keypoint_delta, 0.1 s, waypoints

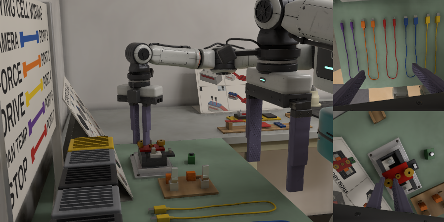R -81 336 1126, 0 100 1, 90 0 -44, 22. L 176 239 627, 0 100 0, -24 0 97, 128. Base. Camera 420, 0 21 98, 100 2 0

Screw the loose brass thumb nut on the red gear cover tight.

R501501500491499509508500490 L501500501 B500500500
